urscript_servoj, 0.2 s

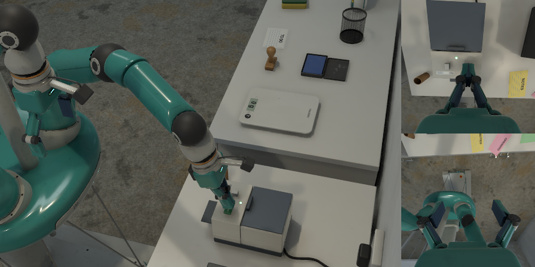R joints -24 10 65 -20 113 18, 387 -207 440, 0 0 -100, 0 -100 0, 96. L joints -28 64 48 -29 64 36, 658 -48 132, 31 0 -95, 0 -100 0, 0. Torso joints 516. Camera 911 -759 1094, -28 66 -70, 95 32 -8
servoj([-0.4267, 0.1738, 1.1260, -0.3460, 1.9697, 0.3109]) # right
rq_move(0) # right
servoj([-0.4875, 1.1113, 0.8309, -0.5034, 1.1202, 0.6359]) # left
rq_move(255) # left
set_torso([0.516])

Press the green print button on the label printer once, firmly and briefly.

servoj([-0.4835, 1.1220, 0.8529, -0.5107, 1.0862, 0.6491]) # left
